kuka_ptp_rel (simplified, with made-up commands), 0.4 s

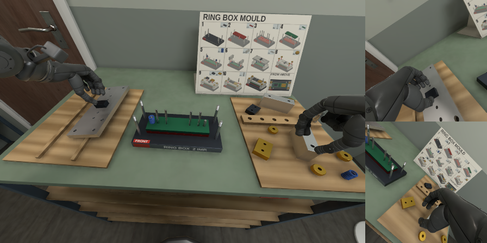R joints 142 85 -79 137 98 -95 50, 369 -302 114, 1 1 -100, 100 5 1, 29, tips 15 24 125, 24 69 125, 6 69 126, -10 40 66, -22 39 59. L joints 126 60 -93 103 83 -62 43, 605 243 75, 8 -18 -98, -99 13 -10, 32, tips 15 -23 124, 21 -70 125, 4 -70 125, -12 -71 122, -27 -73 109. Torso joints 112. Base. Head -4 30. Camera 226 -8 336, 68 -7 -73, -7 -100 2

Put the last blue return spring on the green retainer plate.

R: PTP_REL {A1 5.67, A2 16.70, A3 -3.23, A4 -5.90, A5 2.15, A6 -2.92, A7 -24.30}
R: GRIP(29.2)
L: PTP_REL {A1 -0.23, A2 -0.06, A3 -0.12, A4 -0.07, A5 -0.10, A6 0.18, A7 0.01}
SET_torso({t1 1.0})
